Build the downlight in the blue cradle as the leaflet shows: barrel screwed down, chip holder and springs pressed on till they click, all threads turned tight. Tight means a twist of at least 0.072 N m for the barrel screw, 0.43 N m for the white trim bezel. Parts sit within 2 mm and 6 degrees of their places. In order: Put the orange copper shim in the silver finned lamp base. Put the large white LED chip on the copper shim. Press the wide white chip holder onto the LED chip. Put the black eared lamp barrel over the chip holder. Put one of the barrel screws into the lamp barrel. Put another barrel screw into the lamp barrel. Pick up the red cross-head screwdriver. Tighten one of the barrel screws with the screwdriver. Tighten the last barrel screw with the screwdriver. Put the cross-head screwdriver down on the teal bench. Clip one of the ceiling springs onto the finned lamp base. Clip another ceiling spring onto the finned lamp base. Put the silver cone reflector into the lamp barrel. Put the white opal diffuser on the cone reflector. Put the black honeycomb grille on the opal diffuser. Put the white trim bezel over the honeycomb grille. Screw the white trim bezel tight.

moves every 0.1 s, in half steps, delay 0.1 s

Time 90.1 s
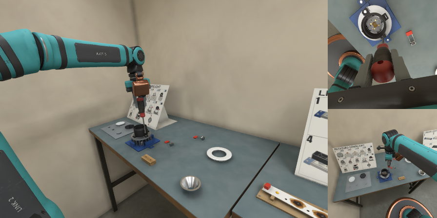C516 R463543435500600501597500523031

R502502498500556500500
hold
hold
hold
R498500498
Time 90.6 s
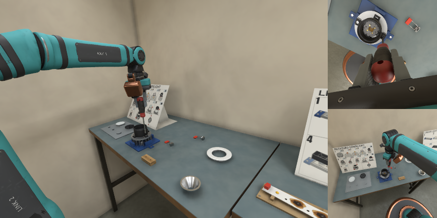C516 R463543435500600501599500489031

R498496498500490500500
R498492498500476500500
R496492498500438500500
R494492496500402498500
R494494496500372498500
R493496495500360498500
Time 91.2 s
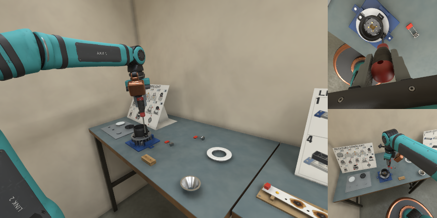C516 R463542435500600501599500516031

R493496495500356500500
R494498494500356500500
R497498494500356500500
R497498492500356500500
R499498492500356500500
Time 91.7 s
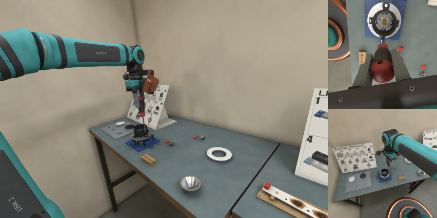C516 R462542434499600500531500595031

R500496492500356500500
R500496492500356500500
R501496492500356500500
R502498494500356500500
R503498495500356500500
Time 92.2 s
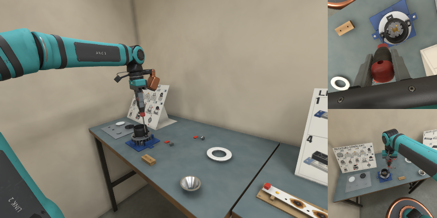C516 R462542433499600499444500583031

R504498496500356500500
R505498497500356500500
R505498496500356500500
R504498499500354500500
R504498500500354500500
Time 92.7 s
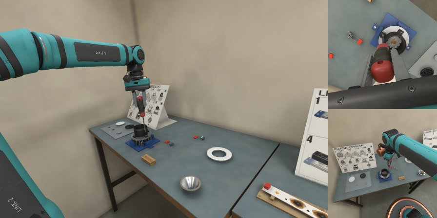C516 R463542433500600499400500498031

R504496501500354500500
R504496502500356500500
R503496502500356500500
R501498504500356500500
R500498504499358498500
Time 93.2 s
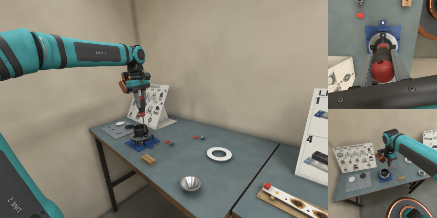C516 R464542433501600500449501414031

R499502504497392499500
R498506500
R498506498500510500500
R499504494500574500500
R499504494502620500500
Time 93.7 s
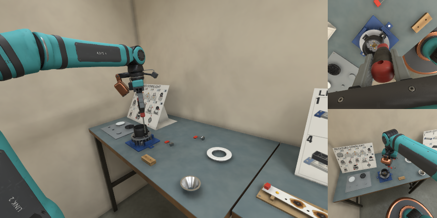C516 R464542434502600500511500401031

R498502494500640502500
R497502493500648500500
R495502493502650499500
R494502494502650499500
R493502496501650499500
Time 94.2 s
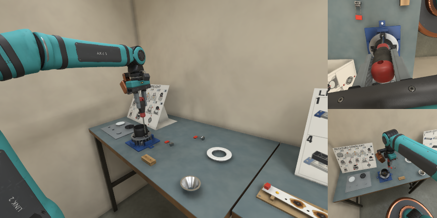C516 R464543433501600498428500430031

R492502497502650501500
R492502499502650501500
R492502499502650498500
R492502500502650500500
R492502502502650499500
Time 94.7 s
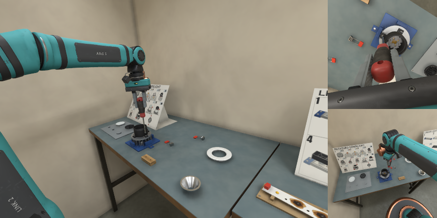C516 R463543433499600498407500536031

R493502504502650499500
R494502505502650499500
R496502505501650498500
R499502506500650500500
R500502506500650500500
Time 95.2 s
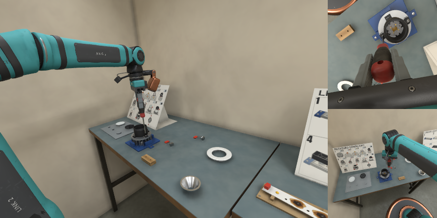C516 R462543433499600499473500596031

R502502506500650500500
R501502504502650498500
R503502503501650497500
R504502502502652499500
R504502502500652500500
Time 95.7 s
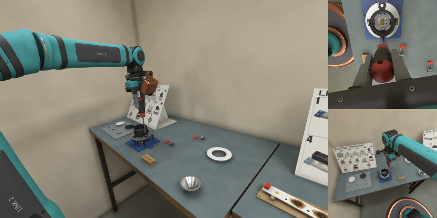C516 R462543435499600501569500573031

R504502501500648500500
R504502500500612500500
R502502498500568500500
hold
hold
